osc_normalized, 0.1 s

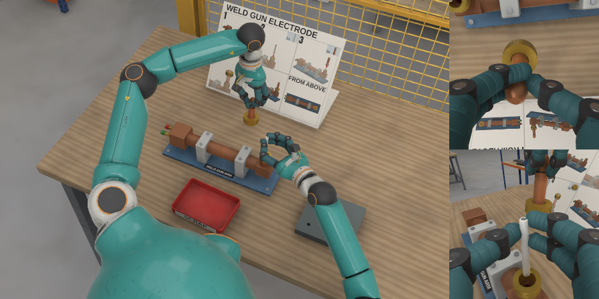R 504 148 195, 29 95 -11, 96 -29 0, 3, tips 0 -10 145, 12 9 146, -12 10 146. L 562 259 230, -1 0 -100, -10 100 0, 2, tips 0 9 144, 12 -2 143, -12 -19 148. Base. Camera -257 -397 1356, 45 42 -79, 65 -76 -3

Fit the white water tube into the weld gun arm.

[0.002, 0.003, -0.012, 0.000, 0.000, 0.000, 0.99, 0.000, 0.000, 0.000, 0.000, 0.000, 0.000, 0.000, 0.000, 0.000, 0.000, 0.000, 0.000, 0.000, 0.000, 0.000, 1.00, 0.000, 0.000, 0.000, 0.000, 0.000, 0.000, 0.000, 0.000, 0.000, 0.000, 0.000, 0.000]
